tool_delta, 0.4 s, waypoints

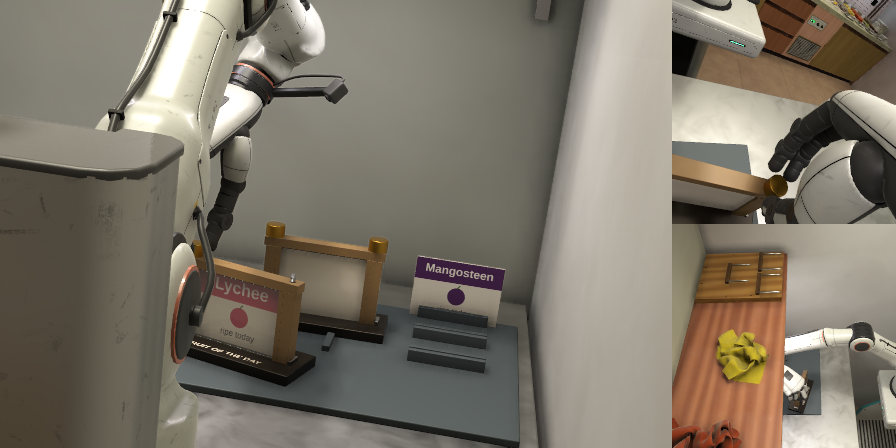R -127 413 1338, -3 100 -4, -68 -5 -73, 27, tips 21 42 176, 34 90 178, 9 91 178, -14 59 86, -31 57 78. Base. Camera 563, 3 27 96, 99 -12 0

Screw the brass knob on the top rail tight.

R499501499500503432499t499500500i500500500m500500500r500499507l501499505 B500500500
